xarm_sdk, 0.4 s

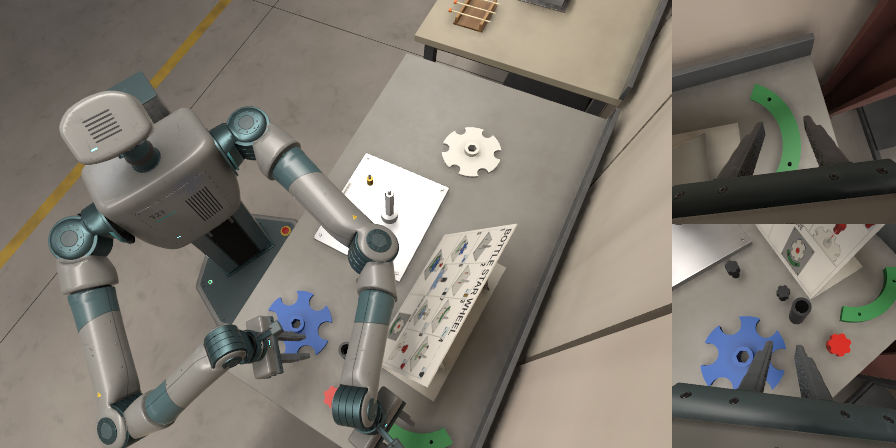R 545 41 120, 16 41 -90, 94 -35 0, 36. L 841 118 102, 38 14 -91, 32 -95 -1, 64. Base. Camera 786 135 1204, -39 14 -91, 57 82 -12
right.set_servo_cartesian([545.1, 40.6, 120.2, 179.7, -25.9, 69.9])
right.set_gripper_position(239)
left.set_servo_cartesian([840.5, 118.4, 102.2, -179.4, -23.8, 18.6])
left.set_gripper_position(422)
base.move(0.0, 0.0, 0.0)

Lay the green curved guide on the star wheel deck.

right.set_servo_cartesian([545.0, 40.5, 120.1, 179.7, -25.9, 69.8])
left.set_servo_cartesian([848.0, 127.8, 52.6, -179.9, -26.9, 29.6])
base.move(-0.1, 0.1, 0.0)
